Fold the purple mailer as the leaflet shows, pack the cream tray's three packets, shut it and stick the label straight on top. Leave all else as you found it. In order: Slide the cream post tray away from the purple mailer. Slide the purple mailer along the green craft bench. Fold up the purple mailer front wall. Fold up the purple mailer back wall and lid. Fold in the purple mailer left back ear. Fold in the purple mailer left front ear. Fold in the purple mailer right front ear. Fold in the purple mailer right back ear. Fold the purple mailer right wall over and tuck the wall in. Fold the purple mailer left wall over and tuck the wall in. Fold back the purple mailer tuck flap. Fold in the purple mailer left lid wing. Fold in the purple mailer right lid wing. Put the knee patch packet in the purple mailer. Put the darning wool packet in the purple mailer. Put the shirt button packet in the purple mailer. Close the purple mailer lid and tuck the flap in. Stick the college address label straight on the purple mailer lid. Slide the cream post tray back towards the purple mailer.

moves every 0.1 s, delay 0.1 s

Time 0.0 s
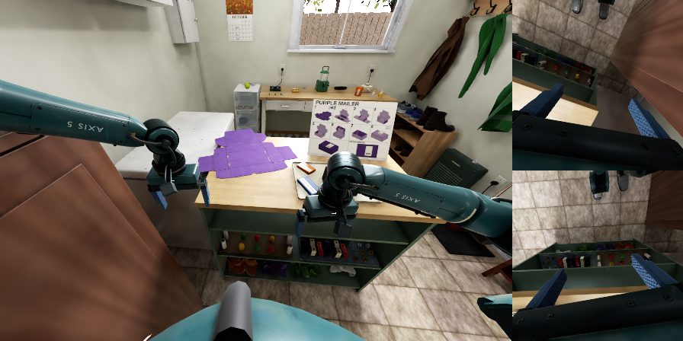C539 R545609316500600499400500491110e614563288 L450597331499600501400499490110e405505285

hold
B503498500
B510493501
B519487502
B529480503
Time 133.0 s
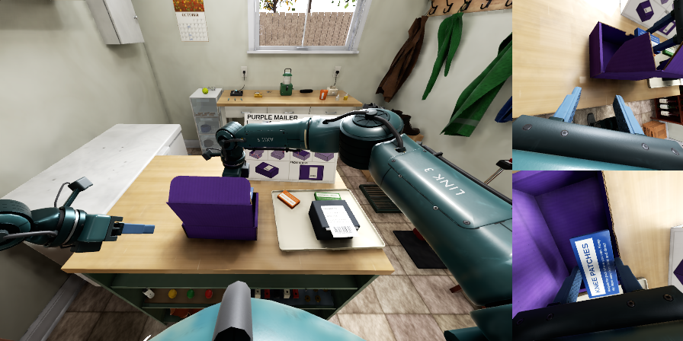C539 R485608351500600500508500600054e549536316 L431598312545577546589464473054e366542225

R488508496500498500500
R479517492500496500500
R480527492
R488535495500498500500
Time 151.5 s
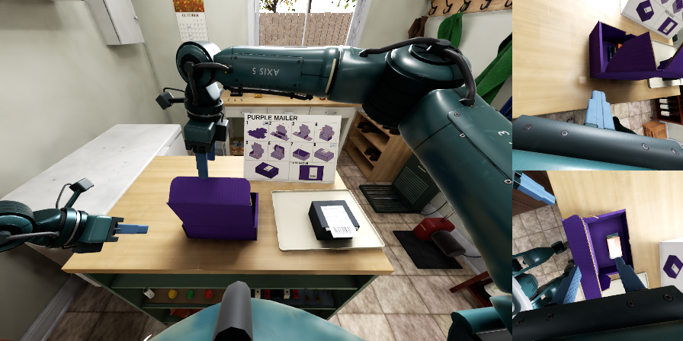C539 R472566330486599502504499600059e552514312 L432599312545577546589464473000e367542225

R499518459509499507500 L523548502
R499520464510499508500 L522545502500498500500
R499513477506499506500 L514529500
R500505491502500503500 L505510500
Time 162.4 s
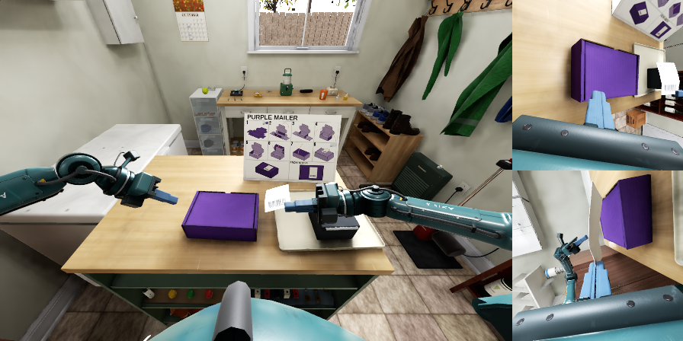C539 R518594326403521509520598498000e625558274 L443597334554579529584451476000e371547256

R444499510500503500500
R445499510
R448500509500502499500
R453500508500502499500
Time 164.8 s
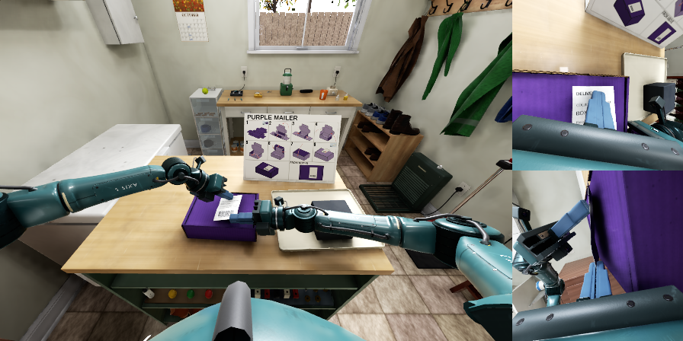C539 R482612329403521514521598497000e601579292 L480615353555579529583451475000e395556287

hold
hold
hold
hold
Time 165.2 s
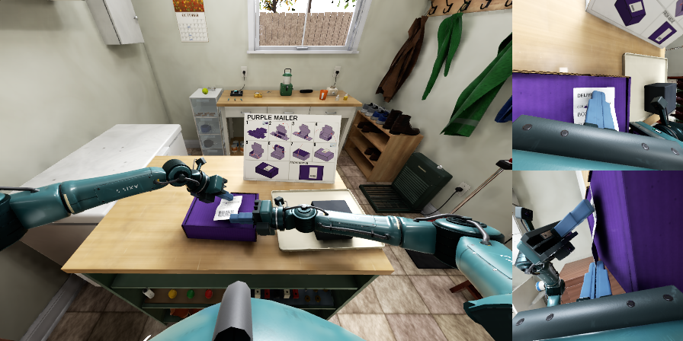C539 R482612329403521514521598497000e601579292 L480615353555578529583451475000e395557287

R499500499
hold
hold
R499499500
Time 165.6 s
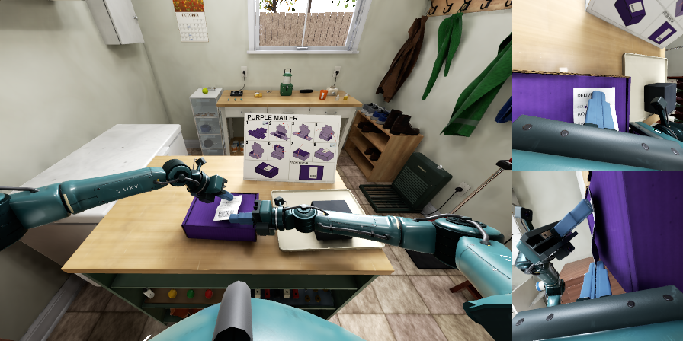C539 R482612329403521514521598497000e601579292 L480615353555578529583451475000e395557287

hold
R500500500500500500520
R500499499 L500503500
R501498499 L500504500
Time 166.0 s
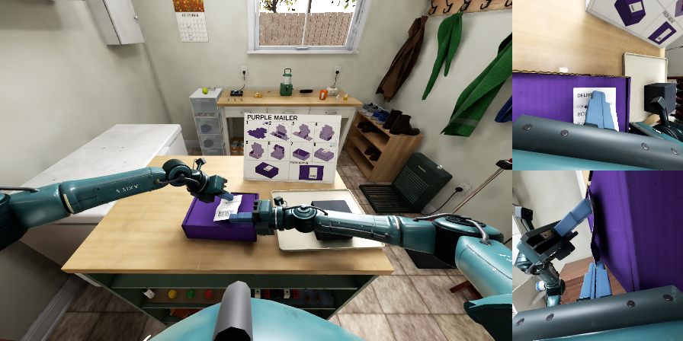C539 R481612329403521514521598497002e601579292 L480615353555578529583451475000e395557287

R509498497 L500504500
R517498495
R518498498500500496500
R515497503499500492500
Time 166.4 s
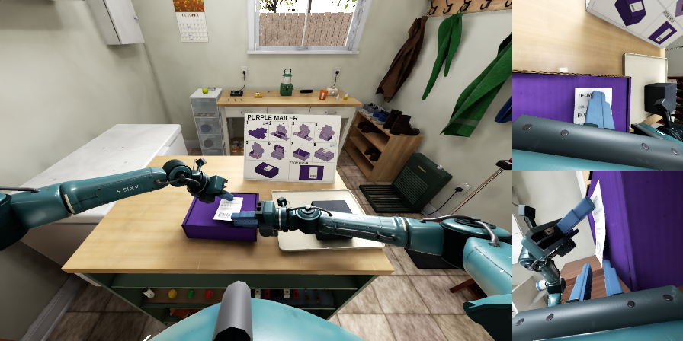C539 R485611327403521514521598497020e604578290 L480615354555578529583451475000e396557287

R509496511498500487500
R505496517497500484500
R503497521497500483500
R504502519497500484500e480448524
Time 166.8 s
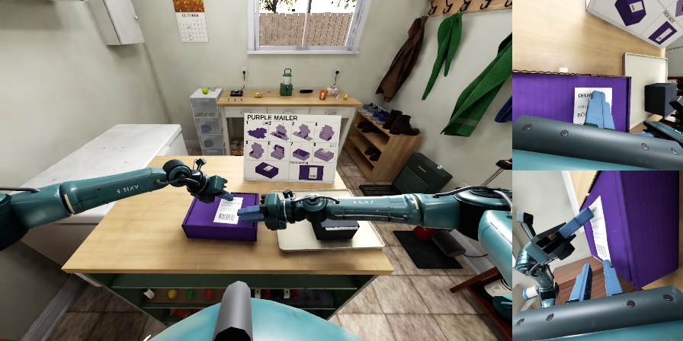C539 R489609331408537513537593495020e604560299 L480615354555578529583451475000e395557288

R504506515498500487500
R502512508 L500503500499500501500
R501513503500500498500
R500509500
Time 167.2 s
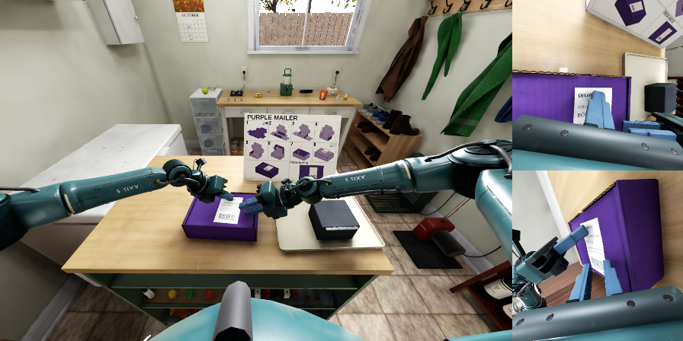C539 R491611337416553512552585492020e598545306 L480615354555578529583451475000e396557288

hold
hold
R500504501 L500504505
R500506501 L500504508
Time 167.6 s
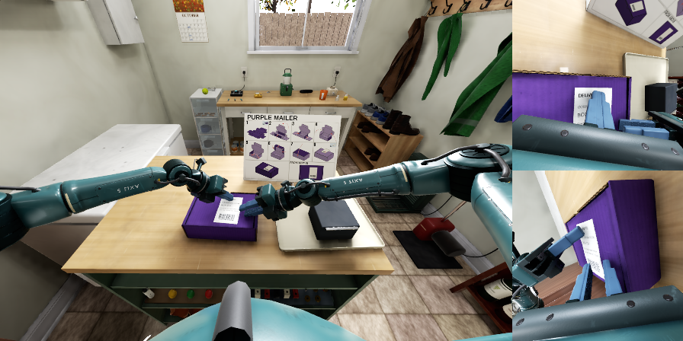C539 R490613337416553512552585492019e597547306 L480615354555579529584451475000e396557288

L499504498
L498503483
L498503472
L498504467
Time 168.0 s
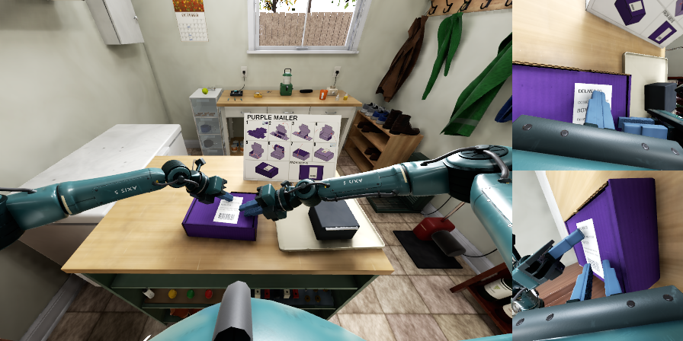C539 R490613337416552512552585493019e597547306 L479615351555578530583451475000e395557287

L498504467
L498504467
L498503467
L499504469
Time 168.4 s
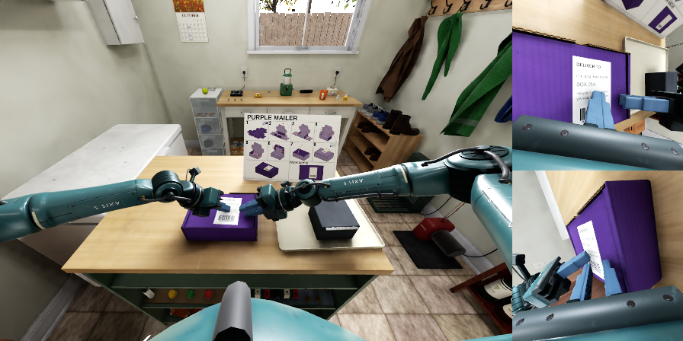C539 R490613337416552512552585493019e598547306 L479615339555578530584451475000e389556282

L499506479e493497493
L500507489e497499497
L500507495
hold
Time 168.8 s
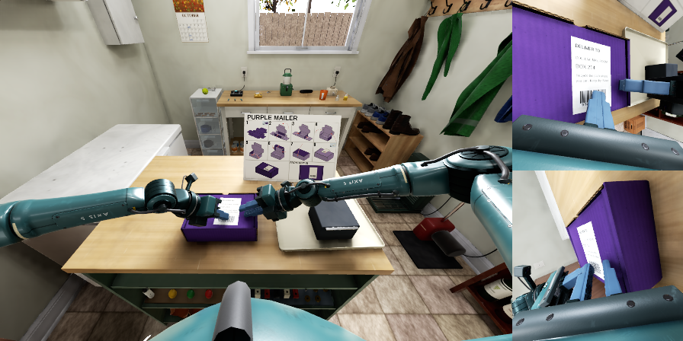C539 R490613337416552512552585492019e598547306 L478615333555578530583451475000e386555278

hold
R500506501 L500497495
L500490499498500501500
R500507501 L501491518499496500500
L502499535499494500500
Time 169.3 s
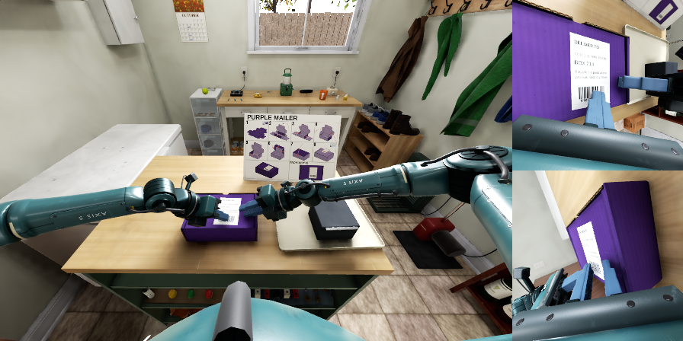C539 R490613337416552512552585493019e598547306 L478613332555579529584451475000e385554278

L502511527499495500500
L500517512
L499513502
L499507501
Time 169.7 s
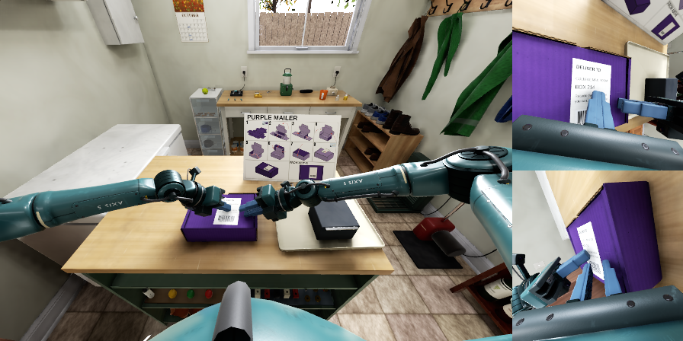C539 R490613337416552512552585493019e598548306 L479615342553579532585451481000e389556282

L499498501
L499489504e500492502
L499490521e507492509
L499499535
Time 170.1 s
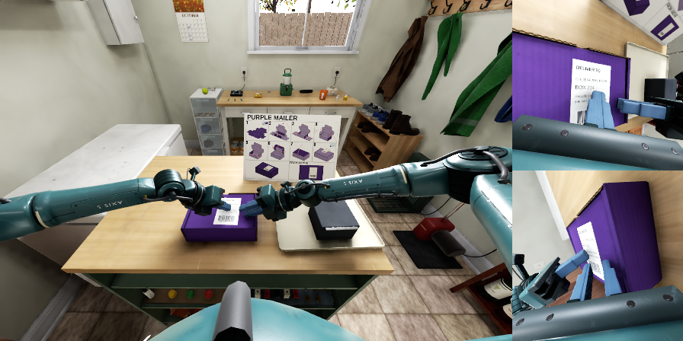C539 R490614337416552512552585493019e598548306 L479613342553579532585451481000e389555282

L500512528
L500517512
L499513501
L499508500
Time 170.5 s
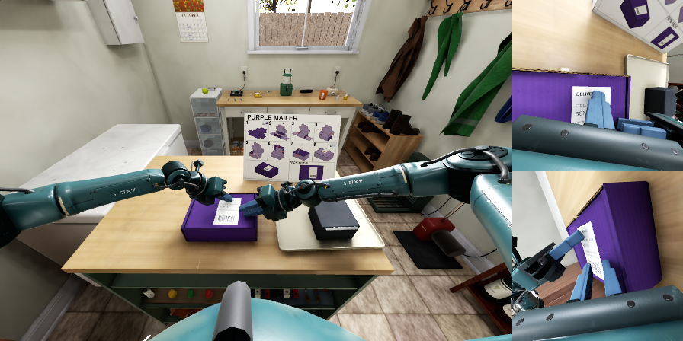C539 R490613337416552512552585493019e598548306 L479615352553579532585451481000e394556287

hold
hold
R505482500500500499540 L499481500499500501540
R514461500500498498540 L499459500499501501540
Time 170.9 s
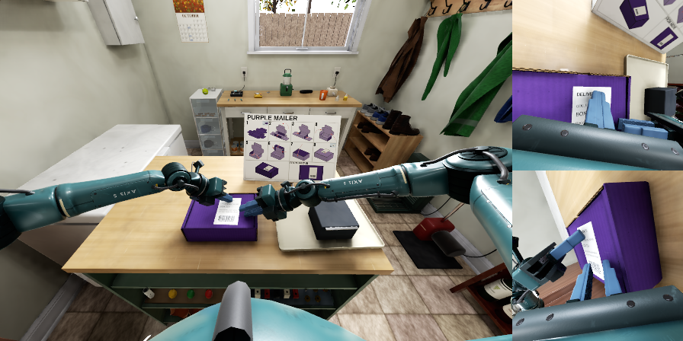C539 R490613337416552512552585493019e598548306 L479615352553578533585451481000e394557287

R537459501506488493540 L502459499502507504540
R561475499512477487540 L504481494504513509540
R575485502514471484540 L506494494504516512540
R578488502514469483540 L505497494504517512540
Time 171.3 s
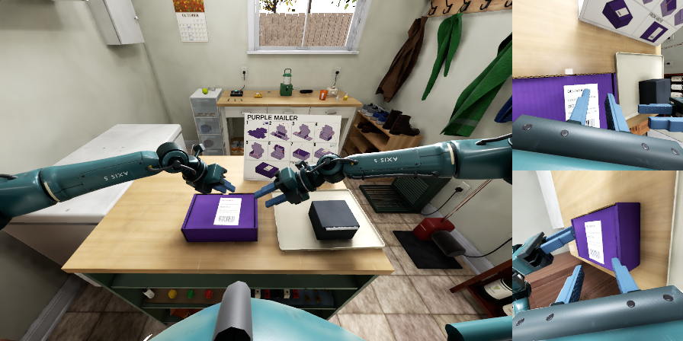C539 R509599337422562501562578514052e607534299 L480603351550582529586459469031e394550288

R578493502515468483540 L504496494504517511540
R579498502515468483534e515491482 L503496494504517511540e510487509
R581502503515468482500e512491484 L506497495505518512540
R582504504514469482500e511494485 L510499495505519514533
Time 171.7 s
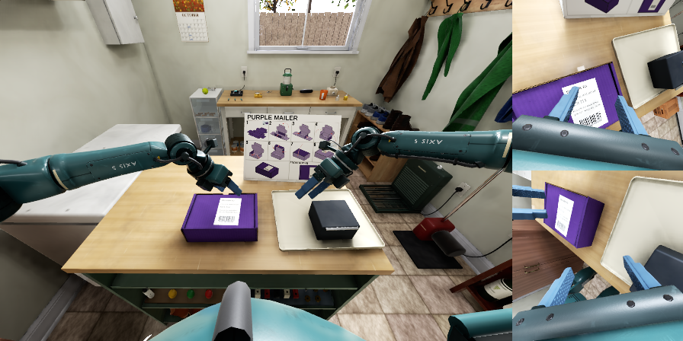C539 R542597338442580486562555557088e616531289 L482601348542588523581476446067e398546291

R581507504514469482500e511498485 L519503493506523516500
R578511505514469483500 L526507492507525517500
R576517506514470484500 L530509492507527518500
R573523506513472484500 L530508493507527518500
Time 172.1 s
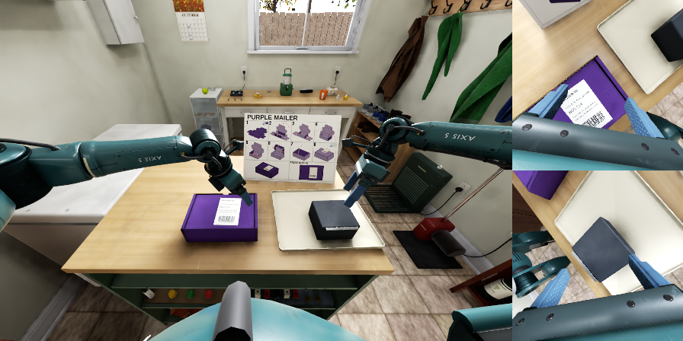C539 R575600340470594485539527588100e621529283 L490603345527594519560499420095e408541297

R569527506512474485500 L530508493507527519500
R563530506511476486500 L529508493507526519500
R552538505510479488500e508517489 L530508493507527518500
R539541504508484491500e505518494 L527506495506525516500
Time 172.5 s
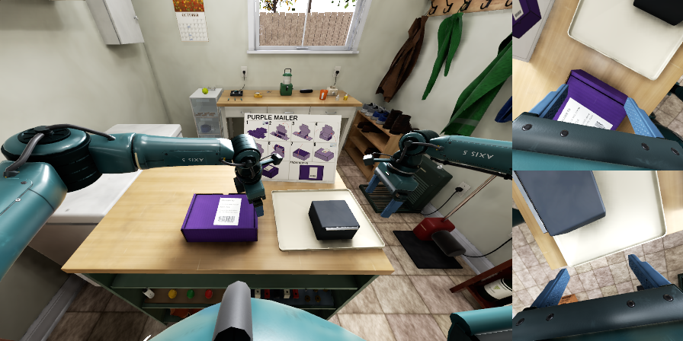C539 R602612342493600495508506600100e626534277 L502606343508597522522520405095e426538304

R522528502504491495500 L517504497504516511500
R508510501
L500500500
R499500500
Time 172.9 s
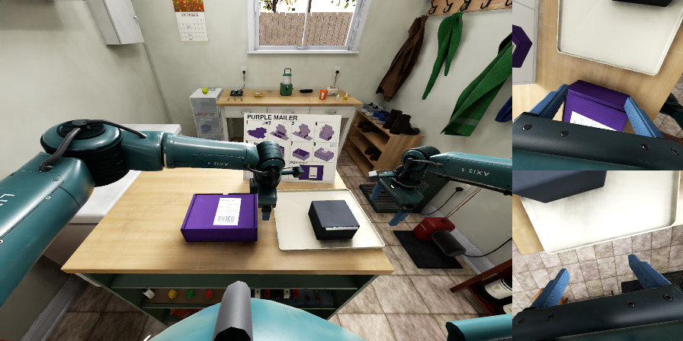C539 R610621343500600500496500600100e627538275 L508607342499597526500526403095e438536306

hold
hold
R500501500 L500501499
L500501499
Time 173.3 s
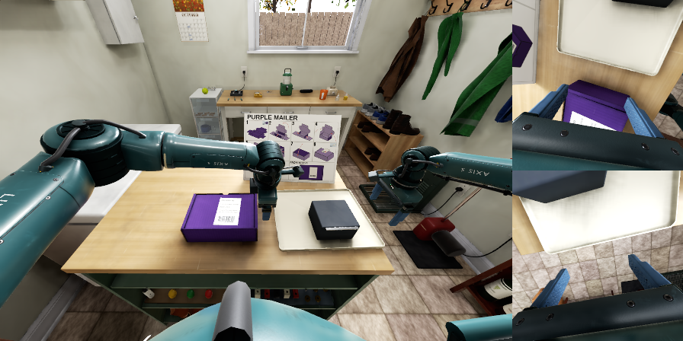C539 R610621343500600500497500600100e627538275 L508607342500597526501526403095e438536306

L501501500
hold
hold
hold
R501516500500499500500 L500517502
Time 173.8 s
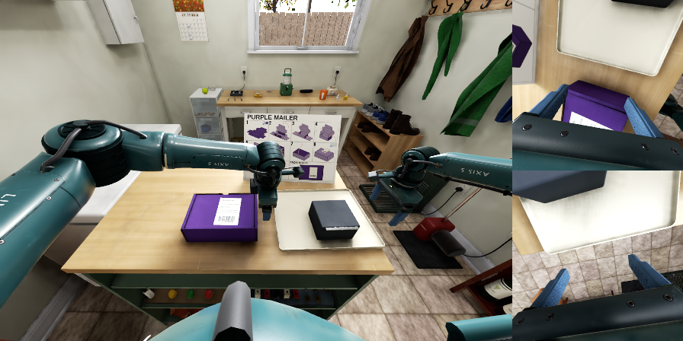C539 R610621343500600500497500600100e627538275 L508607342500597526501526403095e439537306

R501530499500498500500 L500534504500499500500
R499533499 L499540504
R496524500 L498534502
R493514500 L495523500
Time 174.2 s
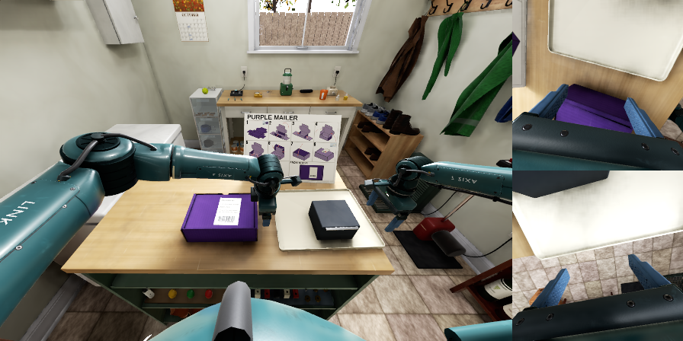C539 R610631343500600499495501600100e625541278 L508618343499597526501526403095e440543306

R492506500 L493513499
R493502500 L493506500
R493501500 L493502500
R492500500 L493500500
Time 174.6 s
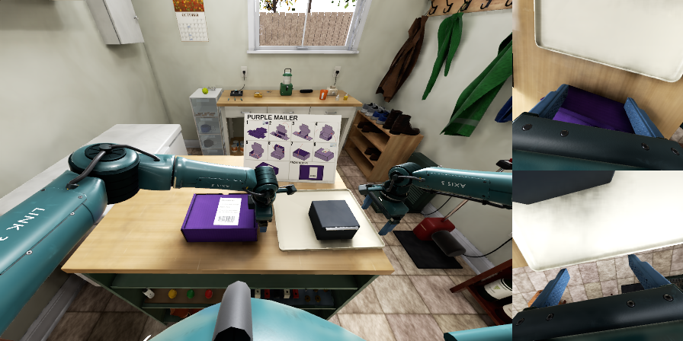C539 R607634343500600500495500600100e624542280 L506625343500597526502526403095e439547306

R490500500 L492500500
R483500499 L488500500
R476500499500499500500 L482500500
R469500500 L476500501500499500500
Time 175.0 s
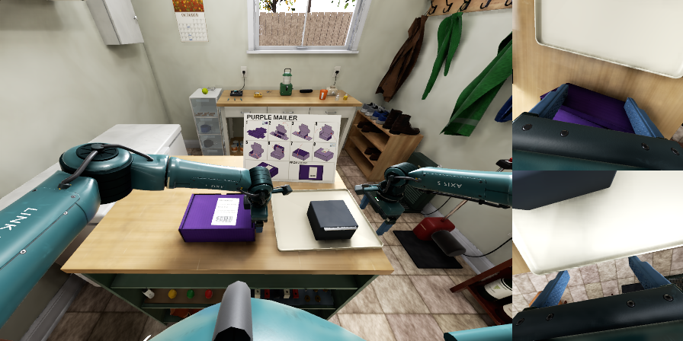C539 R604635343500600500496500600100e623542281 L502625343500597526501526403095e435546306

R463500500 L472500500
R459500500500500501500e490498515 L468500500
R457500499e488497517 L466500500
R455500500e487498518 L465500500
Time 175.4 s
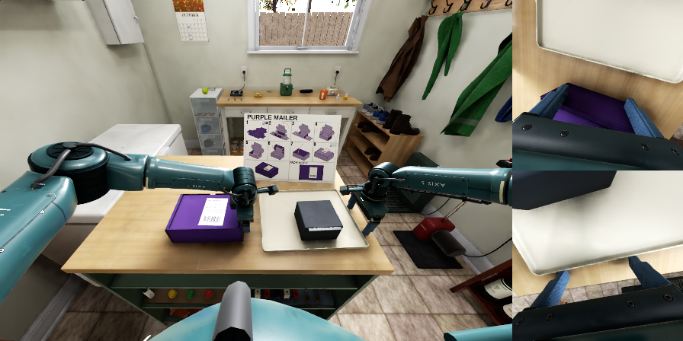C539 R591635343501600500496500600100e621542285 L491625343499597526502526403095e426545304

R455500500500500501500e485499519 L465500500
R455500499e484500519 L464500500
R456500499e483500519 L465500500
R458500499500500501500e482500518 L467500500
